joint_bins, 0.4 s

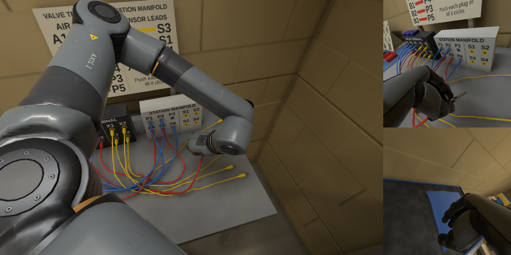R joints 101 128 -95 130 -108 103 -75, 348 -452 316, -1 1 -100, 3 -100 -1, 23, tips 17 27 123, 25 66 124, 6 66 125, -13 40 67. L joints 91 62 -106 116 -108 90 2, 442 218 130, 30 -3 -95, 20 -97 10, 8, tips 16 -35 124, 25 -58 125, 6 -60 124, -13 -42 57. Torso joints 757. Base. Head 35 48. Camera 115 45 650, 55 38 -74, 57 -82 0

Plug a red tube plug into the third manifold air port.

128 128 128 128 128 128 128 59 128 128 128 128 128 128 128 128 128 128 128 128 119 152 128 119 150 130 139 0 128 128 128 128 128 128 128 128 128 128 127 127 128 128 128 128 128 128
